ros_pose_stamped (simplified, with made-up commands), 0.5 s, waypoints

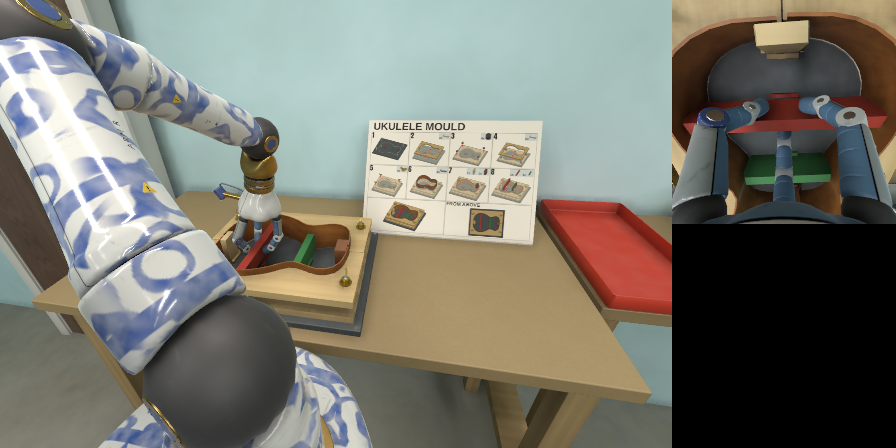R 466 180 61, 2 17 -98, 85 -53 -8, 31, tips 0 -28 147, 26 13 147, -11 7 148. Base. Camera -75 -128 463, 84 20 -51, 20 -98 -4
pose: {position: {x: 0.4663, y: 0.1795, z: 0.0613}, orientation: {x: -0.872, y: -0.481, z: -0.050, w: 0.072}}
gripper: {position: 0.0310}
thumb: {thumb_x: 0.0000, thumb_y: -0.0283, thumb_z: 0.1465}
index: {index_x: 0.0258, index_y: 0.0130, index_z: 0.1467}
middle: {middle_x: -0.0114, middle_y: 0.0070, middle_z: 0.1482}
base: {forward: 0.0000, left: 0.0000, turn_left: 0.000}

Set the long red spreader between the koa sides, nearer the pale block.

pose: {position: {x: 0.4665, y: 0.1782, z: 0.0572}, orientation: {x: -0.872, y: -0.481, z: -0.050, w: 0.072}}
gripper: {position: 0.0163}
thumb: {thumb_x: 0.0000, thumb_y: -0.0276, thumb_z: 0.1460}
index: {index_x: 0.0240, index_y: 0.0140, index_z: 0.1463}
middle: {middle_x: -0.0042, middle_y: 0.0021, middle_z: 0.1443}
base: {forward: 0.0000, left: -0.0002, turn_left: 0.000}
